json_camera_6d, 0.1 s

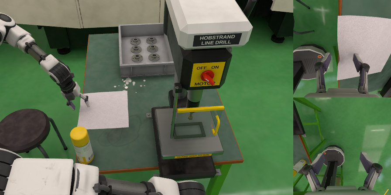R 71 338 625, 0 69 72, 9 72 -69, 96. L -317 39 1300, 23 65 72, 97 -22 -11, 65. Camera 1732, 0 -69 -72
{"right": {"position": [0.071, 0.338, 0.625], "rotation": [0.996, -0.061, 0.064, 0.088, 0.719, -0.689], "gripper": 0.096}, "left": {"position": [-0.317, 0.039, 1.300], "rotation": [-0.089, -0.725, 0.682, 0.968, -0.223, -0.111], "gripper": 0.065}}

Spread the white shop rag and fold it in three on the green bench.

{"right": {"position": [0.069, 0.337, 0.624], "rotation": [0.996, -0.062, 0.062, 0.088, 0.719, -0.689], "gripper": 0.096}, "left": {"position": [-0.324, 0.048, 1.308], "rotation": [-0.080, -0.722, 0.687, 0.980, -0.182, -0.078], "gripper": 0.056}}
